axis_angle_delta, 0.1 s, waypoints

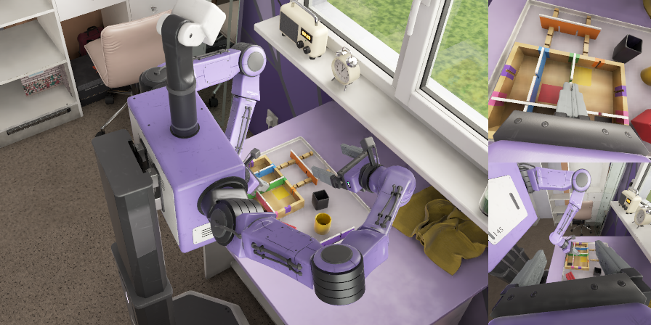R 382 -139 1185, -20 91 -37, 96 26 11, 94. L 358 158 788, 67 6 -74, 9 -100 0, 3. Base. Camera -276 -964 2276, 31 61 -73, 90 -44 1

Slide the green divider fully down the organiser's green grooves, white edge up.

right position: 0.0 0.0 0.0
left position: -0.1 0.1 -0.7; rotation: 0.49 0.87 0.05 0.2; gripper: 0.0
base: 0.0 0.0 0.0
